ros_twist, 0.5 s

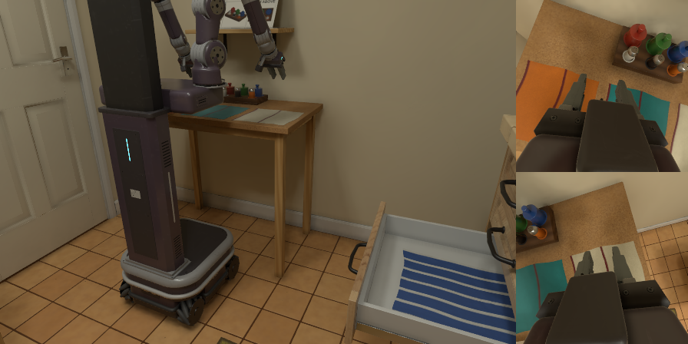R 451 -299 954, 64 -4 -77, -7 -100 -1, 38. L 466 161 939, 65 8 -76, 13 -99 0, 56. Base. Camera -1068 -939 1167, 83 41 -38, 44 -90 -2

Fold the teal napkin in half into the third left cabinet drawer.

right_twist: {linear: {x: 0.001, y: 0.000, z: 0.000}, angular: {x: 0.00, y: 0.00, z: 0.00}}
right_gripper: {position: 0.038}
left_twist: {linear: {x: -0.014, y: -0.058, z: -0.028}, angular: {x: 0.18, y: 0.22, z: -0.54}}
left_gripper: {position: 0.056}
cmd_vel: {linear: {x: 0.000, y: 0.000}, angular: {z: 0.000}}
